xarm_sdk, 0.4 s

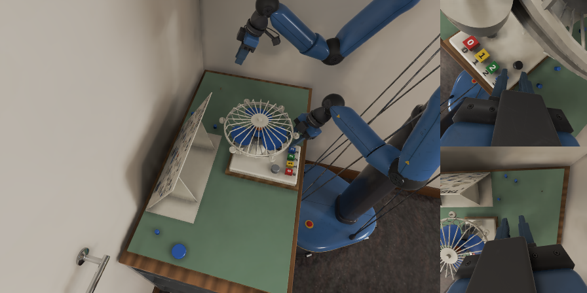R 601 -91 1143, 33 6 -94, 16 -99 -1, 23. L 337 78 917, 45 21 -87, 64 -75 16, 28. Base. Camera 453 770 1806, 14 -55 -82, -97 -26 0
right.set_servo_cartesian([601.5, -90.5, 1143.5, -179.7, -19.8, 9.0])
right.set_gripper_position(205)
left.set_servo_cartesian([337.3, 77.7, 917.3, 169.7, -28.2, 45.5])
left.set_gripper_position(249)
base.move(0.0, 0.0, 0.0)

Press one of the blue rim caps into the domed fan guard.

right.set_servo_cartesian([626.5, -138.4, 1144.5, -180.2, -19.8, 8.2])
left.set_servo_cartesian([411.9, 0.6, 891.6, 169.1, -24.6, 47.7])
